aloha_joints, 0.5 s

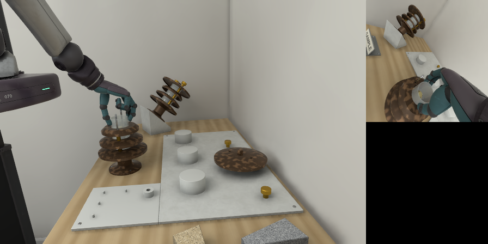R joints 35 51 52 140 10 -22 -70, 345 168 994, 4 4 -100, 57 82 6, 51, tips 15 12 124, 24 78 126, 6 77 126, -10 43 56, -22 42 51. Torso joints 835. Base. Camera 771 -494 1197, -29 91 -28, 95 29 -5
[0.618, 0.884, 0.907, 2.450, 0.168, -0.378, -1.221, 0.53, 0.015, 0.012, 0.124, 0.024, 0.078, 0.126, 0.006, 0.077, 0.126, -0.010, 0.043, 0.056, -0.022, 0.042, 0.051, 0.835, 0.000, 0.000, 0.000]

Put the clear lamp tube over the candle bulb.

[0.622, 0.877, 0.910, 2.450, 0.169, -0.371, -1.219, 0.63, 0.015, 0.009, 0.124, 0.024, 0.085, 0.126, 0.006, 0.085, 0.126, -0.010, 0.041, 0.059, -0.021, 0.040, 0.053, 0.835, 0.000, 0.000, 0.000]
